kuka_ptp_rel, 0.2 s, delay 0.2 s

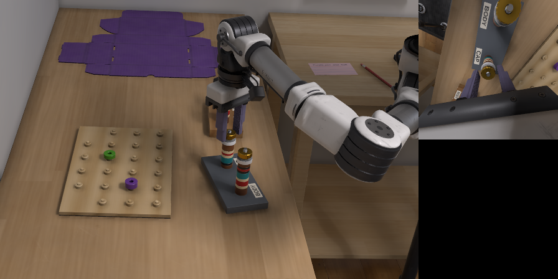R joints -70 96 74 120 77 101 168, 638 71 106, 0 0 -100, 64 77 0, 38. Torso joints 581. Base. Camera 570 1344 866, 7 -85 -52, -99 -12 6

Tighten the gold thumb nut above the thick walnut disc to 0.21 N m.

PTP_REL {A1 -0.39, A2 1.87, A3 1.19, A4 -0.34, A5 -1.36, A6 -1.84, A7 -21.33}
